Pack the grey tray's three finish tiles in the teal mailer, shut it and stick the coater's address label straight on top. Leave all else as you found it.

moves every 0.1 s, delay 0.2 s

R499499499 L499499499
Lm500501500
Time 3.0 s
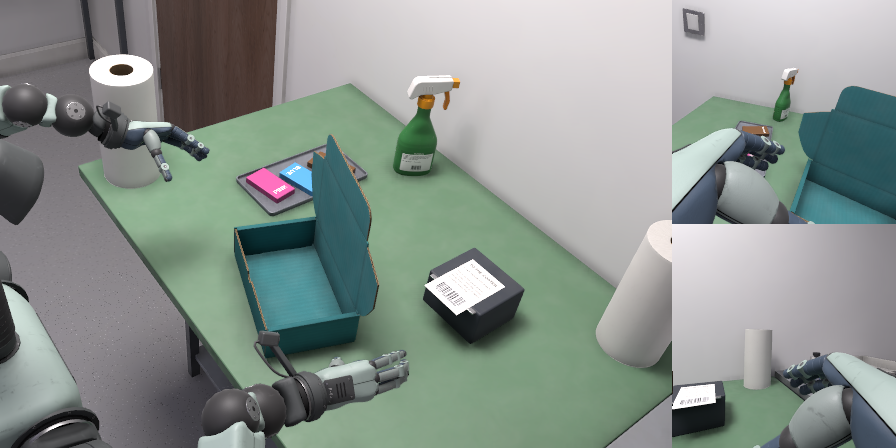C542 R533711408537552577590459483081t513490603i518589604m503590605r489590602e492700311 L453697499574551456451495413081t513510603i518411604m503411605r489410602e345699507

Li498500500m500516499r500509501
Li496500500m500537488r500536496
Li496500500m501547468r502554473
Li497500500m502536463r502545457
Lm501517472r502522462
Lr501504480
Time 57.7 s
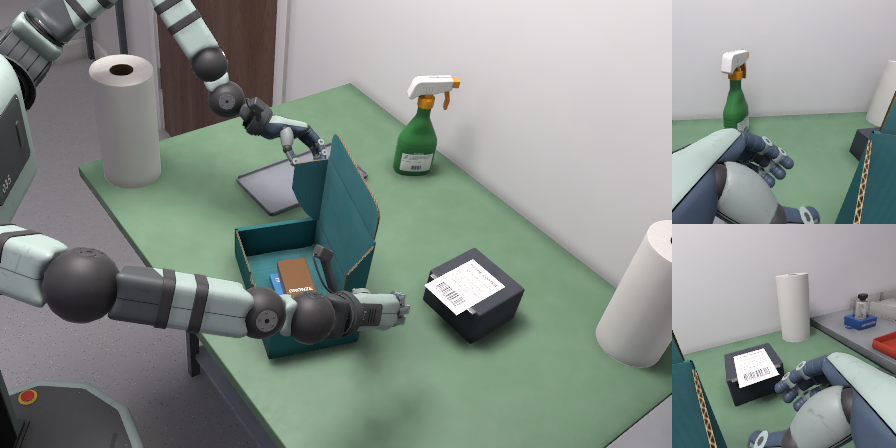C542 R538712443506559581599504490039t513514604i517565605m504565605r489566602e439668398 L511712526552559438426496433038t513486604i518435605m503435605r490435602e424632562

R496499522500499507500 L508499481496499505500
R493499521 L507499480498500503500
R491499519500500501500 L505499480499500501500
R490499519 L505499481
R491499518 L504499483t502502500
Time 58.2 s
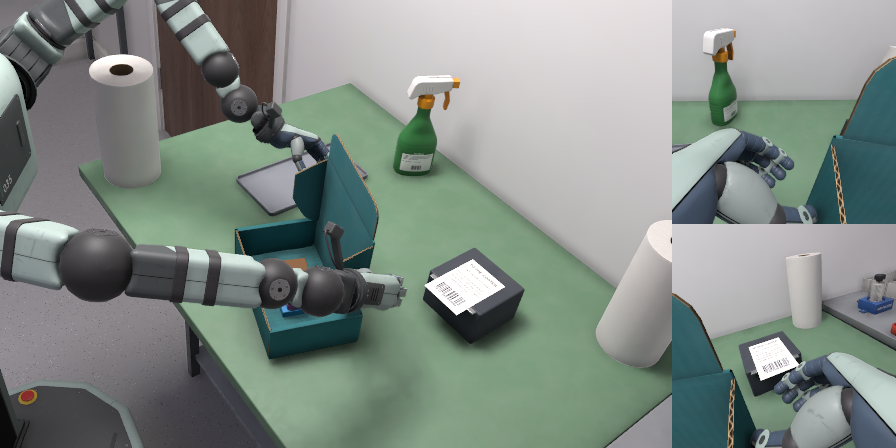C542 R536712454499559581599514491036t511516604i517565605m504565605r489565602e441666404 L515712516548559435427486433036t511484604i518435605m503435605r490435602e428632555

R493499516t502500500i500498500m500499500r500499500 L504499487t502499500i500501500m500502500r500502500
R495499514t502504500i500495500m500496500r500495500 L503500490t502495500i500505500m500505500r500505500
R495499511t502508500i500492500m500492500r500492500 L503500492t501491500i500508500m500501500r500508500
R495499509t502511500i500490500m500490500r500489500 L502499493t501489500i500511500r500510500
R496499506t502510500i500489500m500489500r500489500 L501499493t501489500i500511500r500500499
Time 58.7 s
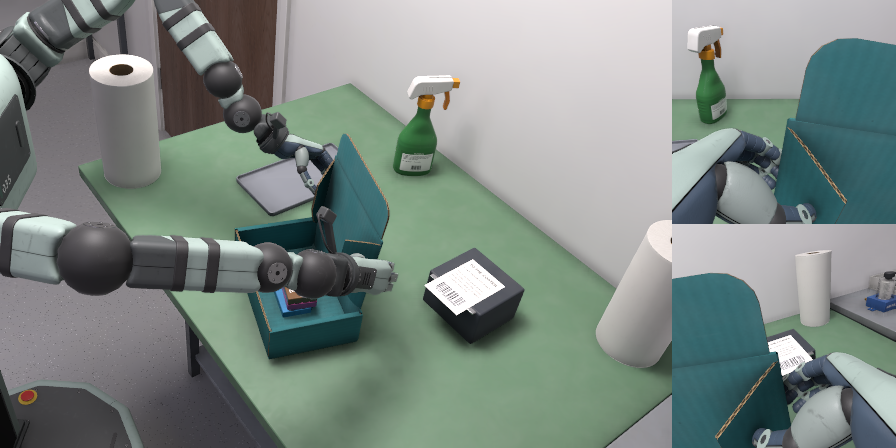C542 R534712461499559581599514491029t511519604i517560605m504561605r489561602e441664405 L517712510548559435427486433031t512482604i518440605m503437606r489438602e431633550

Rt502501500i500499500m500501500r501499500 L500499493t501498499i500500499m500502499r500502499
Rt502504499i500499499m500503500r501497499 Lt502494498i499502499m500504499r501503499
R498499501t503509496i500498498m500502499r501496499 Lt502489496i499505498m500506499r501502500
Rr500497499 Lt502487496i499508498
Rt502509497i500497499 Lt502487496i500510497m500507499r500503500
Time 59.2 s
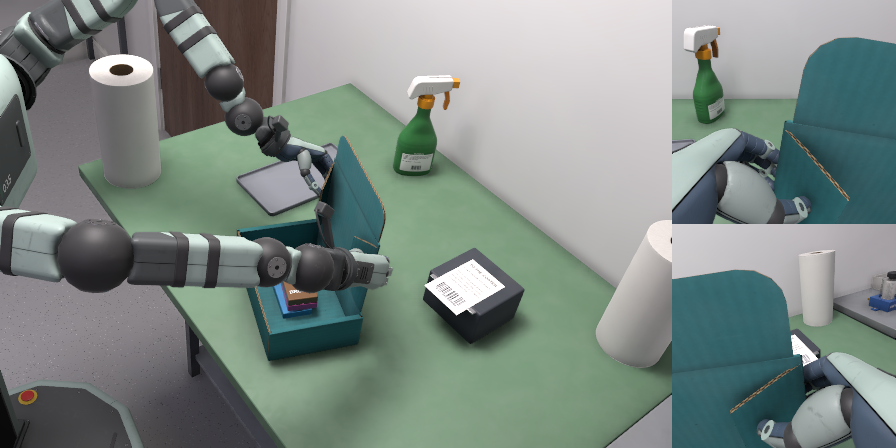C542 R533712463499559581599514491016t512526604i517553604m504557605r490557602e441663405 L518712508548559435427486433021t512475604i518444605m504439605r489439602e431633548

Rt502507497i500498499r500497499 Lt502491497i500510497m500507498r500504499
R498499499t502506498r500498499 Lt502494498m500507498
Rt502509497i500496499m500496499 Lr500503500
Rt502509498 Lt501497499i499506498m500504499
Rm500497500r500498500 Lt501499500i499504499
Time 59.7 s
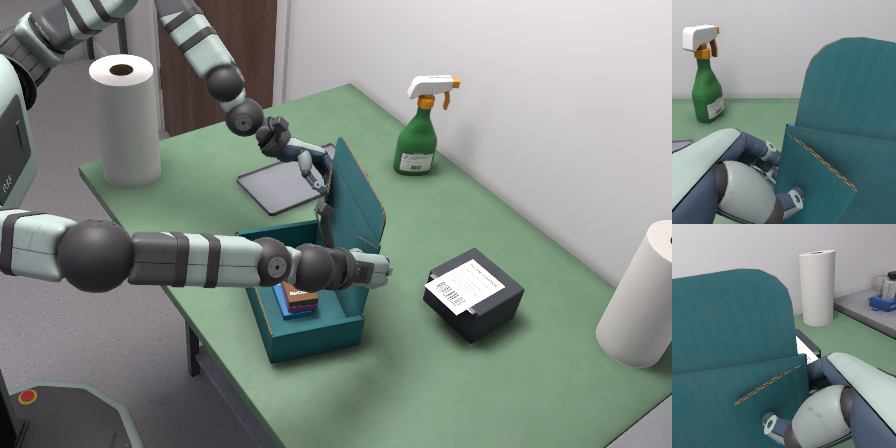C542 R533712463499559581599514491008t512531602i517549603m504554604r490557602e441663405 L518712508548559435427486433009t512468602i518449604m503444604r489443601e431633548

Ri500496499m500498500
Rt502510497m500497500 Lt501496499i500505498r501502500
Ri500495499r500496499 Lt501494499i500506498
R497500500501500499500 L498499499500500499500t501492498i500507498m500504499r501503500
R495500499502500497500m500497499 L495499498501500496500m500505499
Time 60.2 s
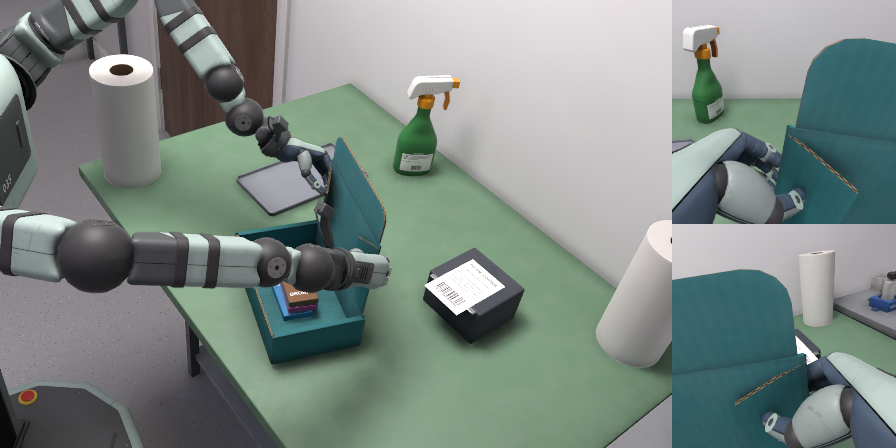C542 R533712463499559581599514491006t512532602i517548603m504553604r489558602e441663405 L518712508548559435427486433010t512469602i518449604m503444604r489444602e431633548

R491501498502500493500t503510497i500495499m500496499 L491500497503500493500t501492498i500507498r500503499
R486503496504500489500t503511496 L487501495504500489500i499508498m500506498r500503499
R482504495505500485500i499494498e492515473 L483502494505500485500
R481506494506500484500 L482504493506500483500t501492497i499508497m500506498
R482508494506500483500 L482506493506500482500i500508497
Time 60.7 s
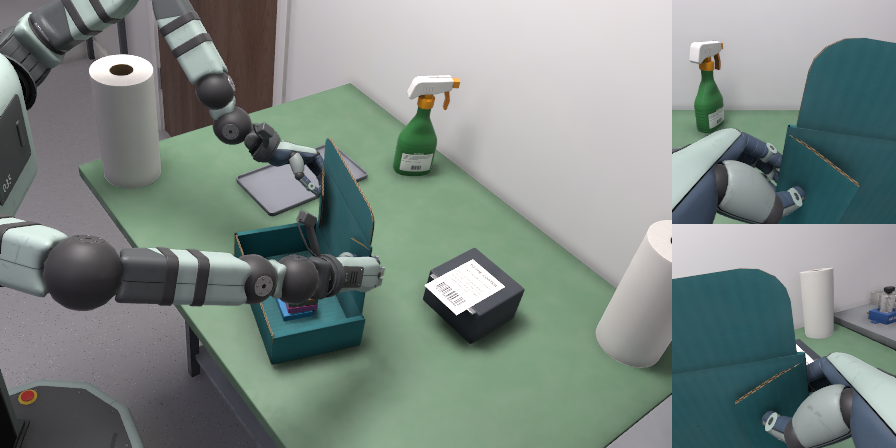C542 R529712461509553584600497492006t512532602i518548604m504552605r489557602e437666394 L513713507558554438426502433006t512467603i517451605m503446605r489446601e432634546

R483510495506500483500 L483507494506500482500
R483511496506500483500 L483509494506500483500
R483513496506500483500 L483510494506500483500t500493498m501505498
R484514496506500484500 L484511495506500483500
R486515497506500484500 L485512495506500483500
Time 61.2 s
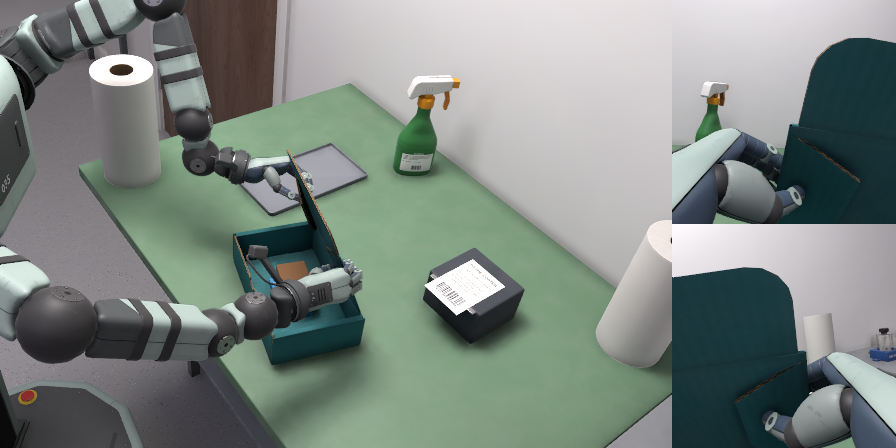C542 R520715458524538590593466489005t513532602i517548604m504552605r489557602e432677385 L505716504573538444432533435005t512466602i518452604m503447604r489446601e438643540

R488515498505500486500 L487512496505500485500i499508497m500506498
R491512499503500490500 L490510497504500490500
R494508501502500494500t501507498i500496499m500497499r500498500 L494507499502500494500
R496504502t500501500i500499500m500499500r500499500 L497504500501500497500
R497499503t500499500i500501500m500501500r500501500
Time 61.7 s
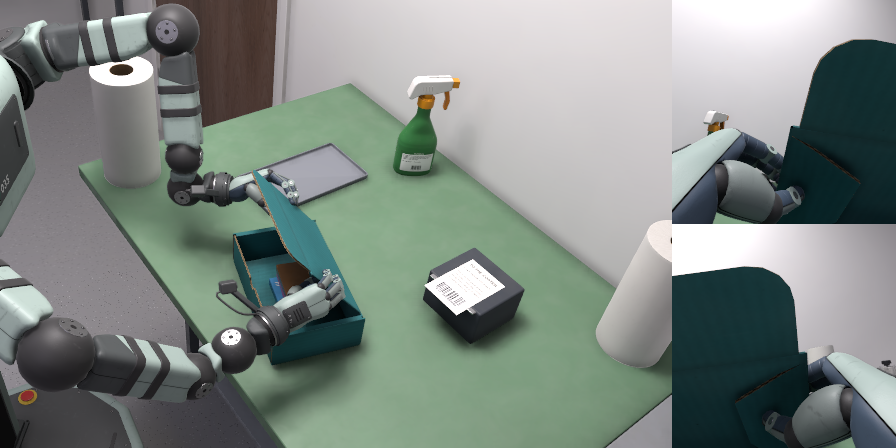C542 R515719456531524592583446486006t513532602i517548604m504552605r489557602e431690386 L500720502581525446442553438004t512466603i517452604m504448605r489446601e443655536

R497494504499500502500 Lt500492498
R495489505499501504500t501499500i500501500m500501500r500501500
R493484505498501506500i500501500m500501500r500501500 Lm500506498
R491481504497501508500t502497500i500504500m500504500r500504500 Lt500494497m500506497
R489479503497501509500t503491500i500510500m500508500r500507500 Li500508497
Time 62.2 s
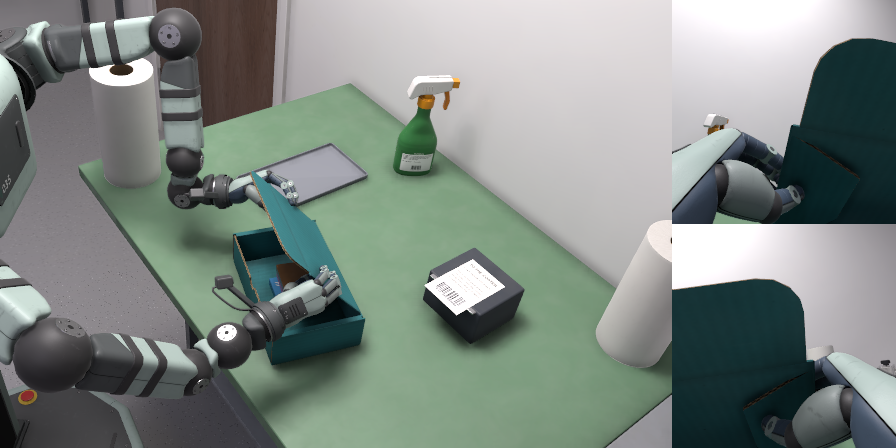C542 R512715457530528591587452486012t510527603i517550604m504554605r489559603e430684383 L500719502581524446443554438003t512465603i517452604m504448605r489446601e443656536

R488480503496501511500t504486501i500514501m500511500r500510500 Lt500496498
R488481503495502513500t505483500i500515501m500512500r500511499 Lt500495498
R487483502495502514500t501487500i500512500m500510500r500509499e489474489 Lt501493498
R487483502495502514500t499494500r500505500 Li499506498m500506498
R487484502495502514500r500501500 L498502501t501496499i499504499m500504499
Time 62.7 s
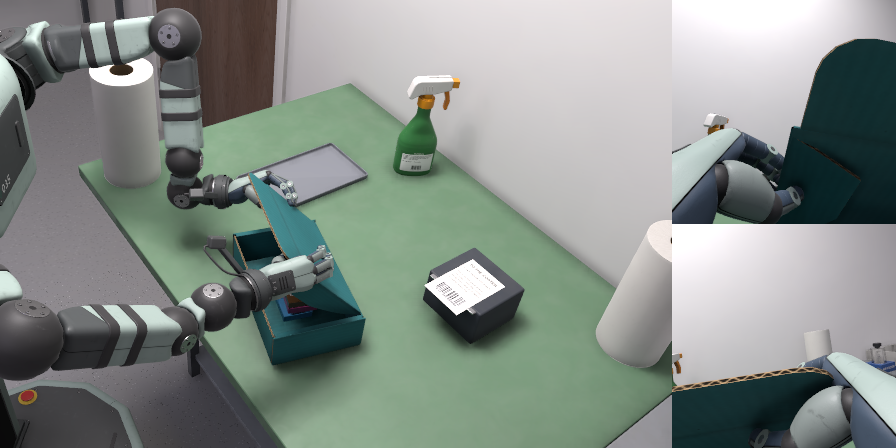C542 R507706459526540588594470486045t514509604i517567605m504568605r489572602e424669375 L500720502581524446443554438003t511466603i518453604m504449604r489447601e443656536

R488485502495501514500r500498500 L497502502t500499500i500501500m500501500
R490486502495501514500 L497501504t500501500i501500500m500499500r500499500
R491488502495502512500r500498500 L498501505i500499499
R492490502496502510500 L498501505t500501499i500500499m500500499r500498500
R494493502497501507500 L497501505i500500499m500500499r500498500
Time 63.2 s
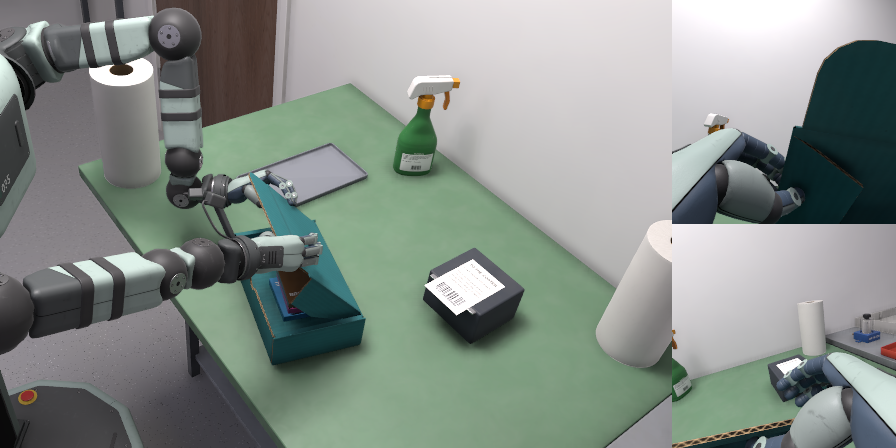C542 R501699459517552584599493484050t513508604i517570605m504571605r489572602e420655375 L499720502581524446443554438008t511468603i519450605m504446605r489446601e443655536

R495496502498500504500 L496501508t500503500i500498500m500498499r500495500
R495500501 L495500512t501510501i499492500m500493499r500492501
R493504499 L494499516t502517501i499487500m500488500r500488501
R490507497 L493497522t502521500i499485499m500487500r500487501e498495503
R488509496 L496497524499500502500t501516500i500487500m500488501r500487500
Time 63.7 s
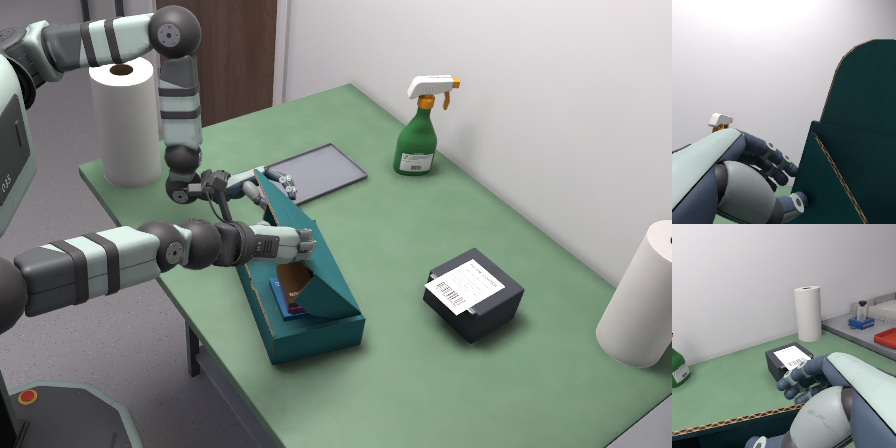C542 R498698459513555582599500484050t513508604i517570605m504571605r490572602e419652375 L498720509581524446442554438031t512481604i518439605m503436605r489436602e443654536

R488510497 L505501522496500506500t500512500i500490500m500489500r500488500
R488509497 L514504516494500510500t500509501i500490501m500489501r500488500
R490509497r500498500 L521508510493500514500t500509500i500490500m500490500r500490500
R491508497 L524509505492500516500m500494500
R491508497 L523507502491500516500t500504500m500498500r500498500
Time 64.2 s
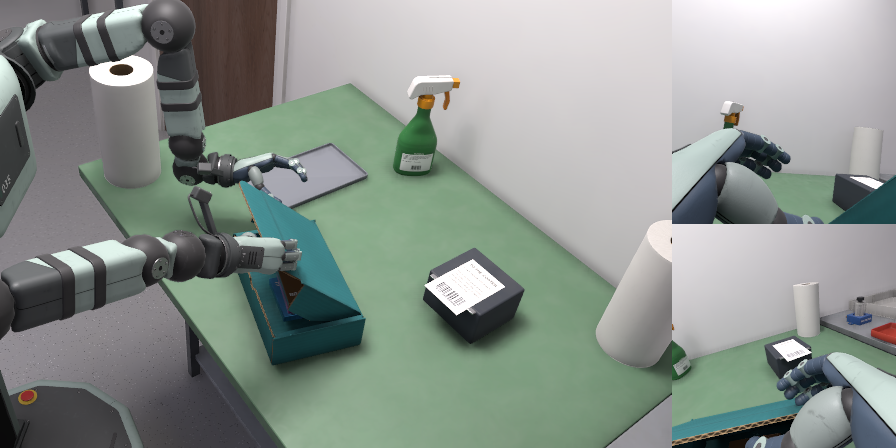C542 R492704457514556582599500484050t513508604i517570605m504571605r490572602e416655371 L504723517575533443434537435066t512499604i518421605m503419605r489417602e441648529

R490508498r500497500 L520503499491500516500i500499500m500501500r500501500e492493469
R491508498 L516496495492500516500r500502500e492486490
R491509499r499497500 L512492492492501516500r500502500e493481509
R491509499 L511491491491501516500e494480521
R491509499r499497500 L512492487491501516500r500501500e495486517
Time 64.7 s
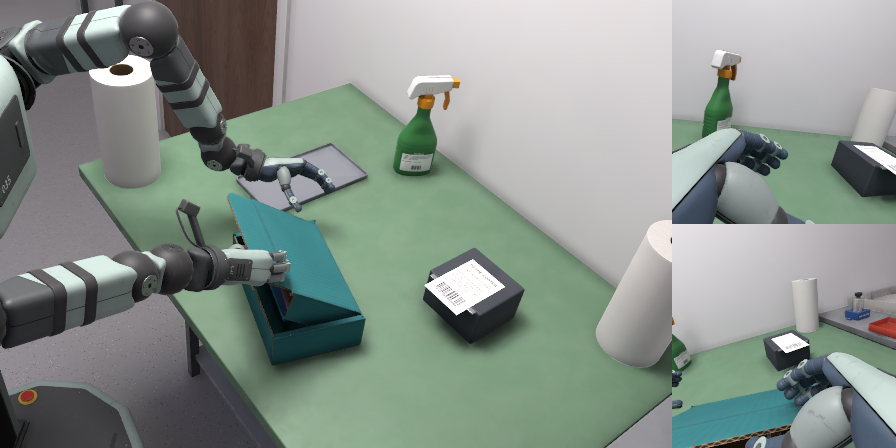C542 R488709455513556582599500484050t512508604i517570605m504571605r490572602e414658369 L514722514562544436427505432070t512502604i518419605m503419605r489418602e436641518

R491510499 L514496480492502515500
R492511498 L516502473493502514500
R493511497r500497500 L517507467494501513500
R492512497 L518510464495500511500
R492512498 L517510464495500510500
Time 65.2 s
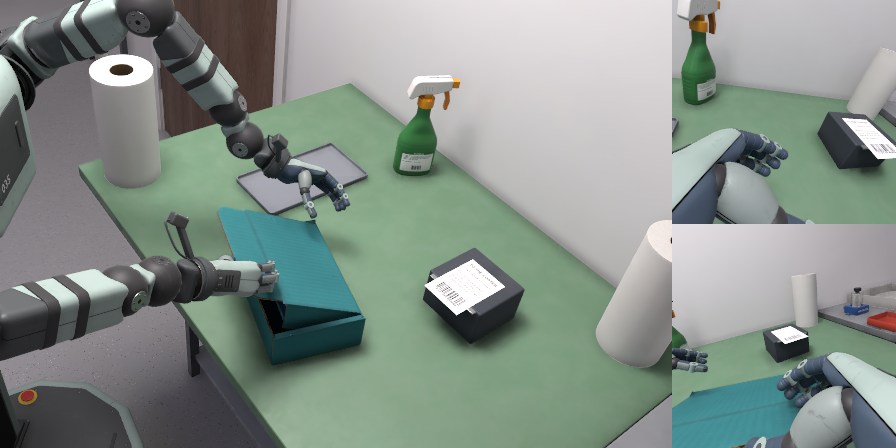C542 R485714454513555582599500484050t512508604i517570605m504571605r489570602e413661367 L522723501549550428427478435070t512502604i518419605m503419605r489419602e435639521

R491513499r500499500 L513512467495500508500
R491516499 L506516472497500504500
R491518498 L500519477500501500500e508522496
R492517499 L495518482502500496500e507519500
R494514500r499500500 L492514487502500492500e505516498
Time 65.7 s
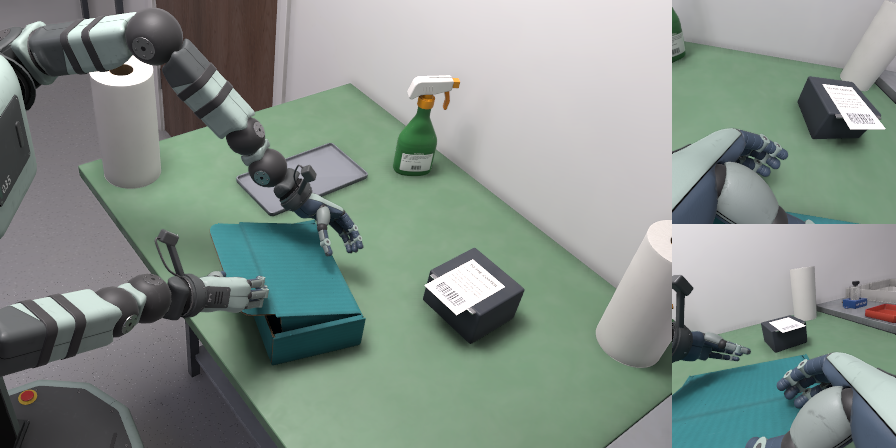C542 R481722453514555582599500484050t512508604i517570605m504571605r490570602e412666366 L527731483543551425430466437070t512502604i518419605m503419605r489419602e439649517

R494511501 L488510490504500488500e503513496
R492508503499499499500 L487506493505500486500e503512497
R487505507499498497500 L489504495505500486500e504513500
R482502512499497495500 L492504497504500488500e505515501
R479502515499496494500 L495505499503500489500e504516500
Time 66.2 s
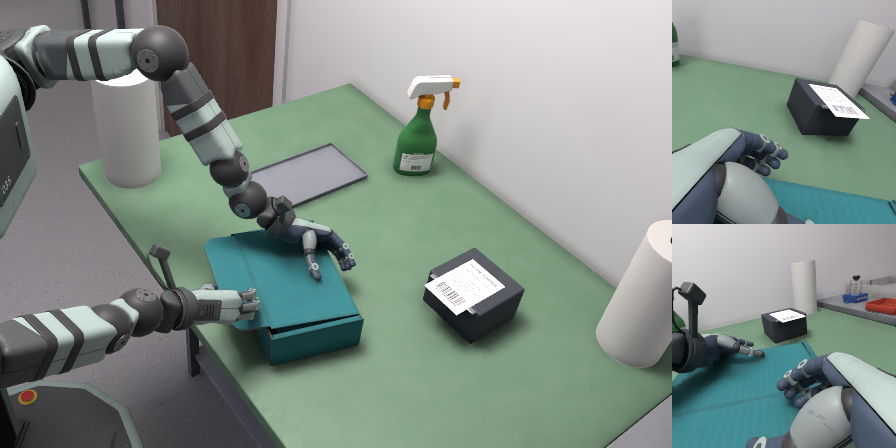C542 R476728454514556582599497486050t512508604i517570605m504571605r489570602e412669365 L523735478555545429425489435070t513502604i518419605m503419605r490418602e441655516

R478502516499495493500r500501500 L495506499502500491500e504516501
R478503515499495493500 L496506499502500493500e504515503
R478505515499495493500r501501500 L496507499501500495500t496500500r499501500e504515502
R477507515499495493500 L497507499501499497500t494500500
R479508513499495493500 L497508499500499499500r499502501
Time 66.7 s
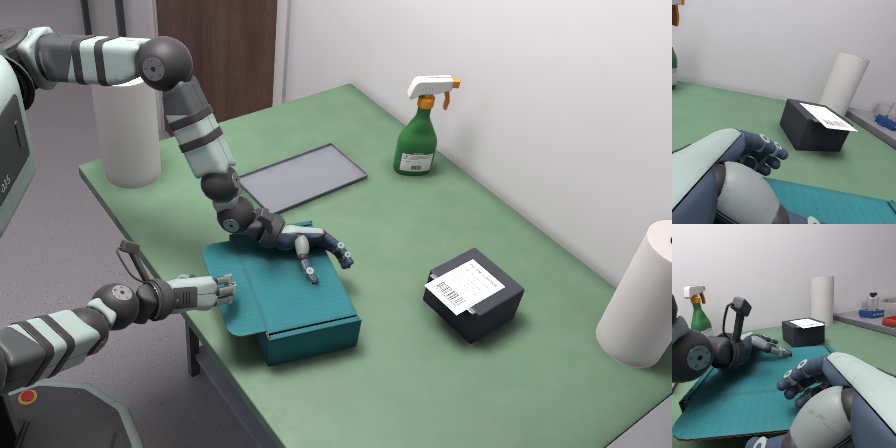C542 R464730463514556582599484495050t512508604i517570605m504571605r489571602e413675366 L522736478560540431424504435070t518502605i518419605m503419605r490418602e443660517

R481509512499495493500 L497508499500499499500t491500499
R485511511500496494500 Lt490499499
R494513507500497497500 L497509499t488499499r498501500
R500512504 Lt487499499
R501507502 Lt486498499
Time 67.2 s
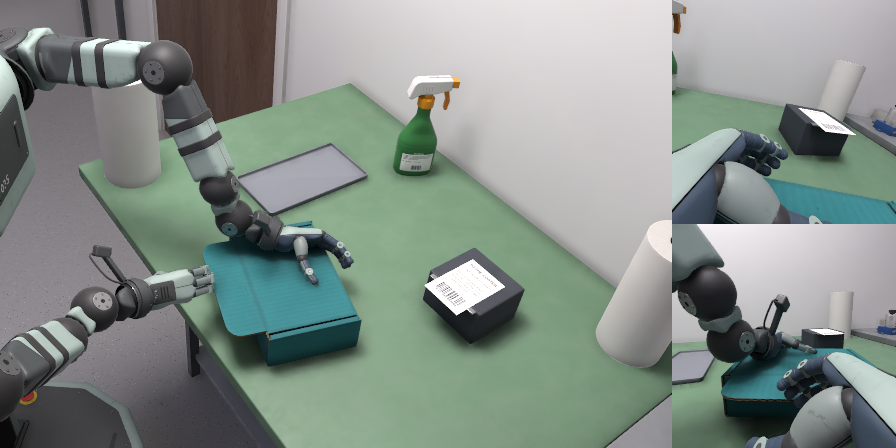C542 R457736468513556582597475502050t512508604i517570605m504571605r490571602e416684369 L522736478562539431424506435071t518503604i518419605m503419605r490419602e443661517

Lt485498499
R501500501500500500500 Lt484498499
Rr499501500 Lt483498499
R502500502r499501500 Lt482498499r499502501
R506501503 Lt481498499
R510501504r499502500 Lt480498499
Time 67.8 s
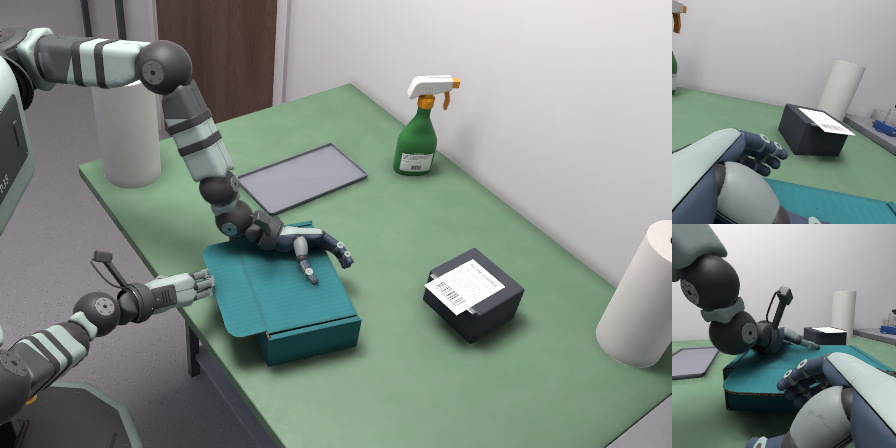C542 R457737468513556582597474502050t512508604i517570605m504571605r490570602e417685370 L522736478562539431424505435070t517502604i518419605m503419605r489419602e443661517

R512502505r499505500 L497509500t480498498r499502500
R512504506r499508500 L498509500500500503500t479499497
R510507506r499512501 L498509500499500504500t483502497
R508508505r499514501 L498508501499499505500t493498500i500503501m500501500r500499500
R507508504r499516501 L498507501499499506500t497495501i500505501m500502500
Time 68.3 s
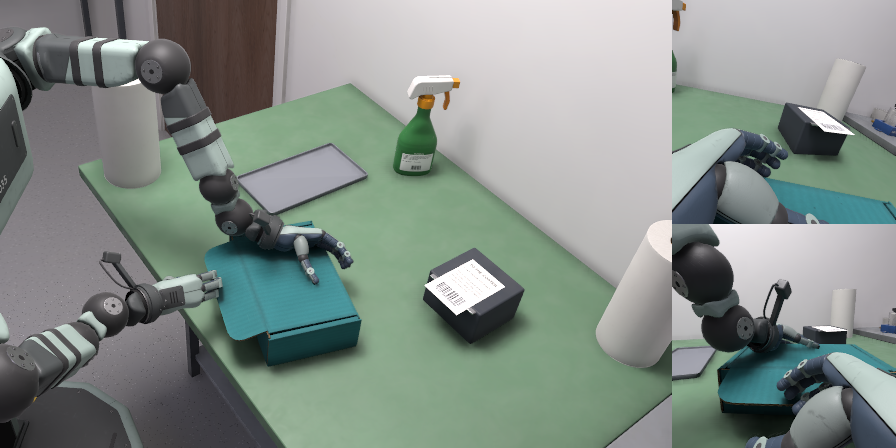C542 R461739469513556582597475501050t512508604i517570605m504571605r489561601e420686372 L522735478560539430424503435068t515500605i518419605m503419605r489420602e443661517

R507508504r500518501 L499505501498500508500t498496500i500503500
R507507504r500519500 L499504501497500510500t497498500i500501500
R508504504r500519500e502506504 L500503501495500511500t498499500
R507502504r500519500 L500502500494500513500i500499500
R507502503r500518500 L500501500494499513500t499501500i500499500m500499500
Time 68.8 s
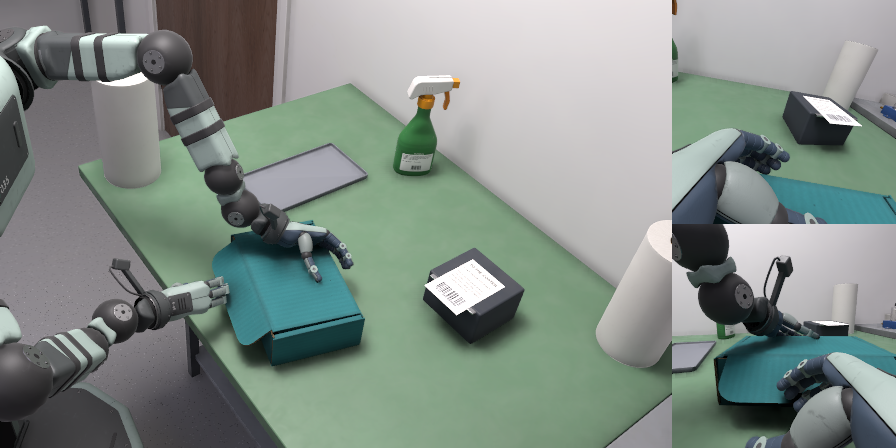C542 R464744470513556582597475502050t512508604i517570605m504571605r490569601e422688374 L523735479553546429425487435063t514497606i518423606m503421605r491417602e442657520

R508500504 L500502500494499512500t499504499i500497499m500498500
R508498503 L500502501495499510500r499502501
R507497502r499508499 L500501500495500509500
R507497503r499506499 L500501500496500508500i500499500r498502500
R507495503r499504499 L500501500496500508500t500501500r498502500
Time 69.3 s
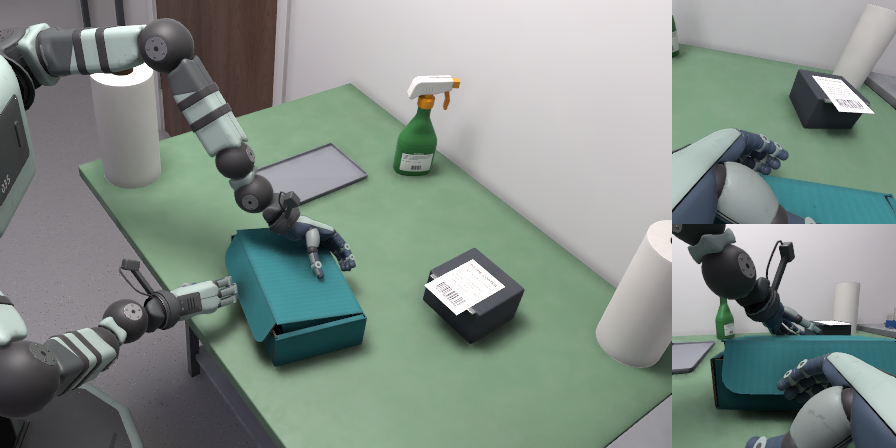C542 R467744471513556582597475502050t512508604i517570605m504571605r490578602e423688376 L524735479545551426429471436069t513501605i518420605m503420605r491418602e442654524

R506493503r499502500 L501501501496500508500r498502500
R506491502r499502500 L501501501496500507500
R506489502r499501500 L500502501496499507500
R505488502r500501500 L500501501496499507500
R505488503r500501500 L501501501497500507500
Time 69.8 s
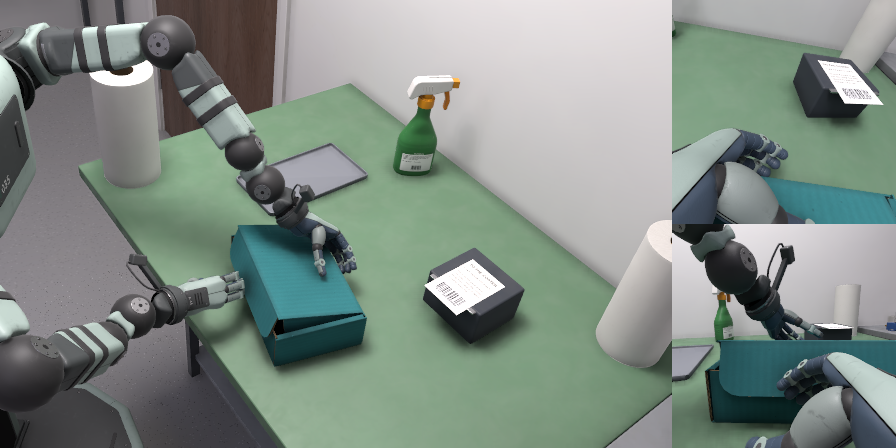C542 R470740472513556582597475502050t512508604i517570605m504571605r489574602e424686376 L525735479538553424434457438070t512502605i518419605m503419605r489420602e443654526

R506488503 L501502501497500507500
R506487503r500502500 L501502501496500507500
R506488504 L501501502496500507500
R508488504m499501500r500502500 L501500502497500506500r500499500
R510489505 L501500501498500505500
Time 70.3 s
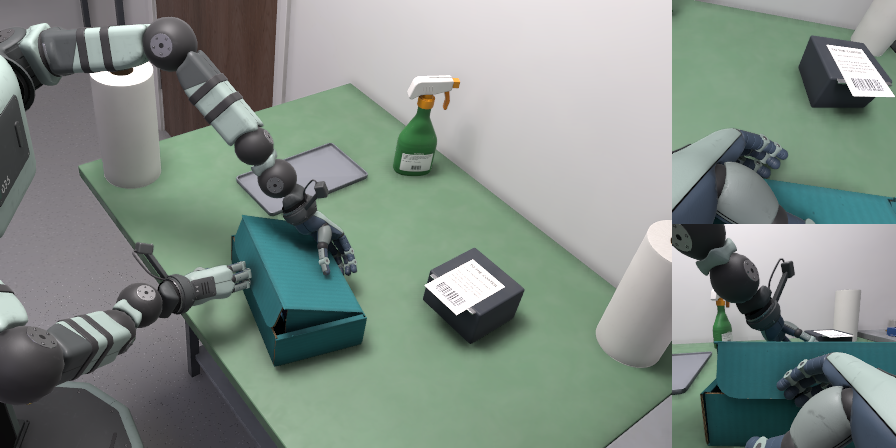C542 R474734473513556582597475502049t512508604i517570605m504570605r489572602e425681376 L526736480531553421440446440070t513502605i518419605m503419605r489420602e443656528

R511489505 L501500501498500503500r501499500
R512490505i501501501r500501500 L500501501498499502500
R513492505m499503501
R514495505m499504501 L499500501500500501500
R513496505m499505501r501500500 L499500501500500500500
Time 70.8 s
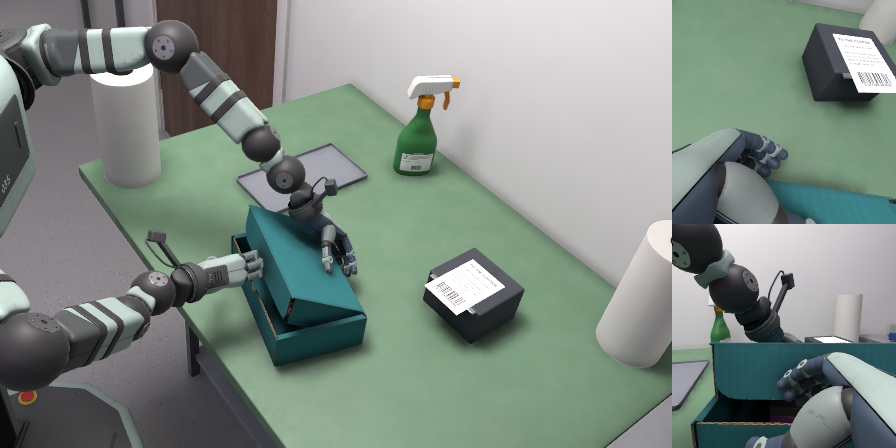C542 R480729476513556582597475502049t512508604i518571606m503567605r489573602e427677378 L527736480528553420444442441070t514502605i518419605m503419605r490419602e444657528

R513497505m500506501r500498500 L499501501500500499500
R511498504m500507500 Lt498499500
R506499503m500507500 L498501500
Lt495498499
Lt494498499
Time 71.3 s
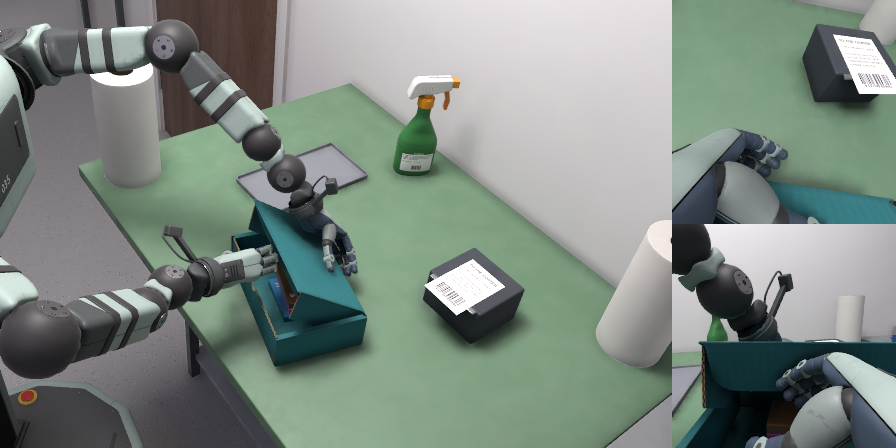C542 R484729477513556582597474502051t512508604i518571606m504571606r489571602e429676381 L527736480528553420443442442071t516503605i518419605m503419605r490419602e444657528

R501499500500500500500 Lt493498499
R501499500500499499500 L498501499501500499500
R500499499500497497500 L498501499502499498500t492497500
R499499498499495495500 L497501498502499496500t491498500
R498498497499491492500 L496502496503498494500t491497500
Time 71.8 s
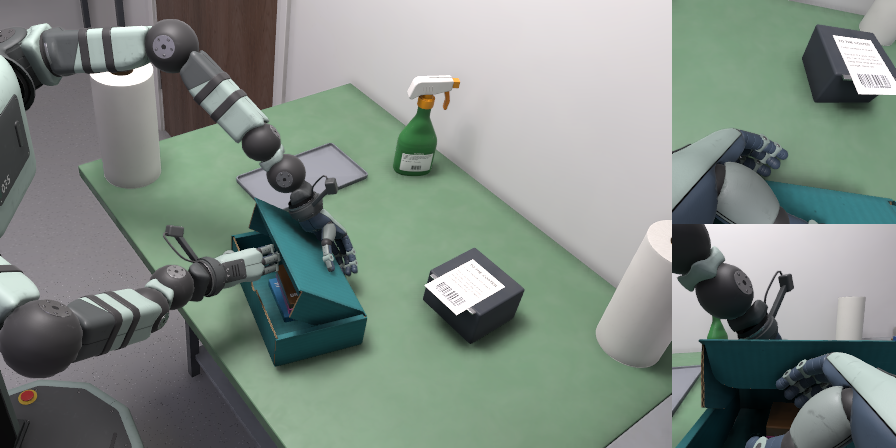C542 R484729477512556582596472505051t512508604i518571606m503572606r489571602e429676381 L527735480530553421443443441071t516503604i518419605m503419605r490419602e443657528

R497498496499489489500m500503499 L496502495504498493500t490497500
R496500495499489486500m500502499 L495502495504500493500
R495503495499490485500 L493503496504500493500t489497500
R494505496499491487500m501502500 L493504496505500492500t488498500
R494507496499493490500 L493504496505501490500t486499500
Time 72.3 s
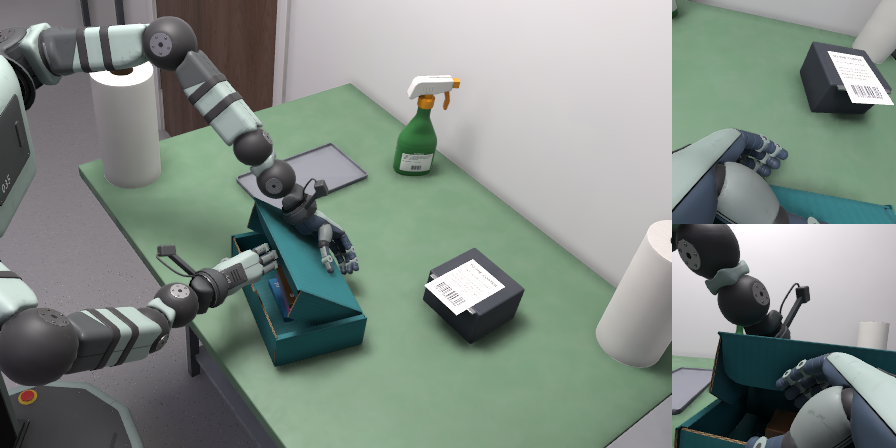C542 R482730475510556583586454521050t512508604i518571606m502571605r489571602e428679380 L527734479538552423439452437069t517501605i518419605m503419605r490419602e443655526

R493508496499495493500 L492505495506501489500t485500499
R493507496499496495500 L492506495506501489500t484501498
R492507496e497509498 L492506496507501487500t483502498
R492504496 L491507497507500486500t482502498
R493499494500500501500 L491508497507500486500t482502497
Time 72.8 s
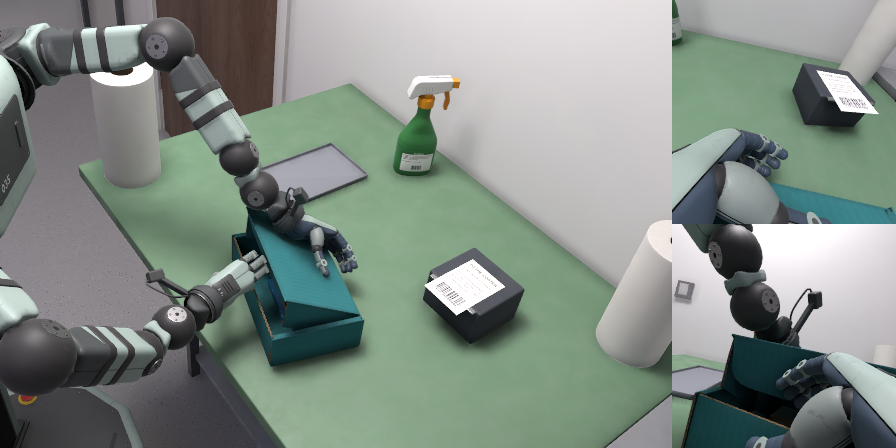C542 R478735473509556582578445528050t512508604i518571606m503570605r489571602e427683379 L525734478548548427430471434067t517499605i518419605m503419605r490419602e442654523

R494493492501502502500 L491509497507500487500t481503497
R494487488501503503500 L491510497506500488500t481504496
R494485484500503505500m500505500r500503500 L492510498505500490500t480505496e501515484
R494484483500503505500 L493510498505500492500t479507496e500513487
R493487484500503505500m500499500 L493508498504500493500t484506496
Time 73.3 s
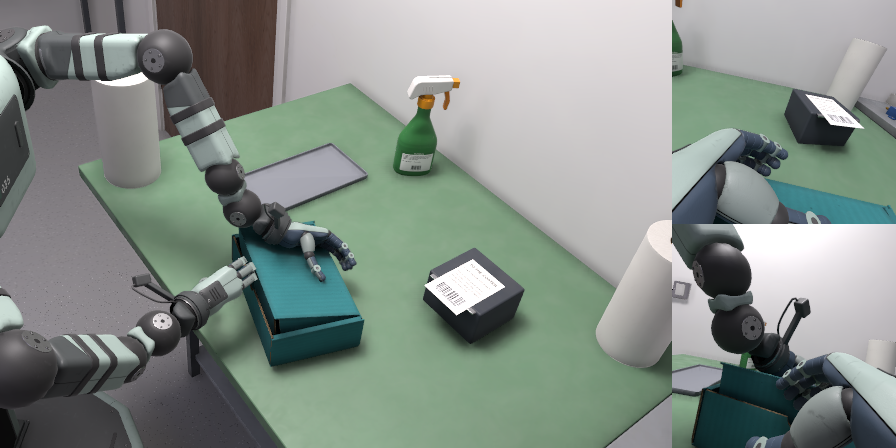C542 R475732467510555583582449525051t512508604i518571606m504573605r489570602e421680373 L523735477559543431427492433067t511499605i518419605m503419605r491418602e442658517

R494489487500503505500m500497500 L494509499502500495500t487505497r498501500
R495491490500502504500 L495511499502500496500t487506497
R496492491501502503500r500499500 L495512498503500496500
R496493491501502503500 L495513498503500497500t486506496r498501500e502514501
R497494492500502503500 L495515497502500498500t485506496e504517505
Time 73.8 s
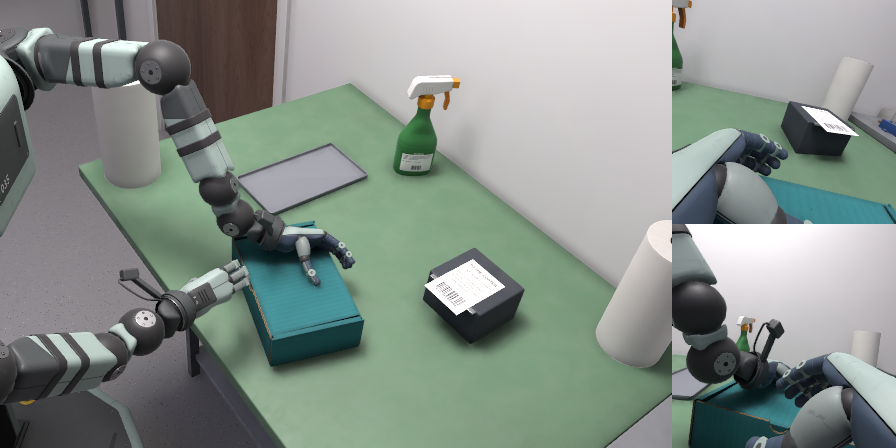C542 R471726460509556583587455520050t512508604i518571606m504571605r489572602e414675366 L523735478563539433426503433069t512501605i518419605m503419605r490419602e442661515

R498495494 L496516498r497501501
R498495494500501502500 L496518498501500500500
R498496495 L495519497501500500500
R500498498500501501500 L495519497t481505496
R501499499500501501500 L496517497500499502500t480505496
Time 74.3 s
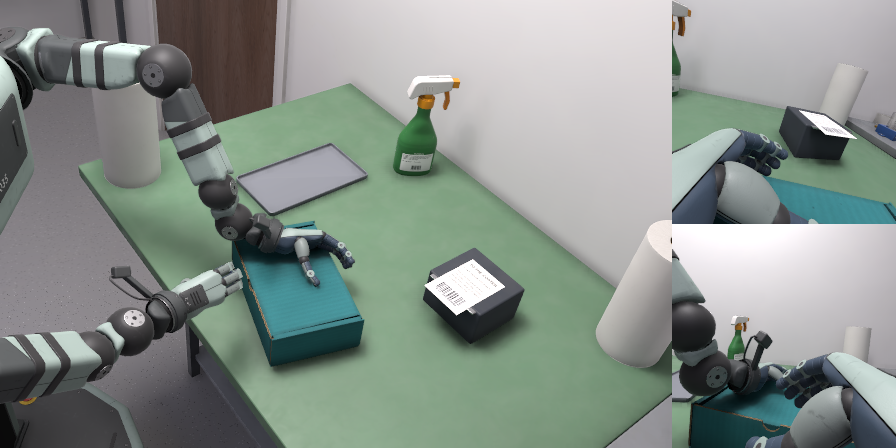C542 R469723456509556583589459518050t512508604i518571606m504571605r489571602e409673363 L523736478564537433426507433070t516502604i518419605m503419605r491419602e443663516

R500497496500501502500 L496511497499499503500r496501500
R498495493500501502500 L496504497498499504500t479504496
R496493491500502503500 L495496499498499504500t479503496
R495491490501502503500 L494488504498500504500
R493489489501502503500 L493479511498500505500t485502496
